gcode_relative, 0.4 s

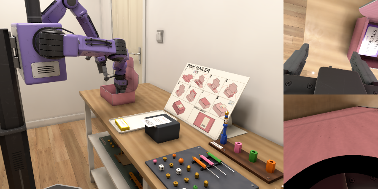R 507 67 25, 0 0 -100, -8 -100 0, 66. L 501 320 142, 17 -1 -99, -8 -100 0, 94. Base. Camera -116 -1159 474, 51 80 -30, 84 -54 0

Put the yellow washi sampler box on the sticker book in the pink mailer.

T1 G91 G1 X0.4 Y-1.1 Z46.7 A0.0 B0.0 C0.0 S72.5
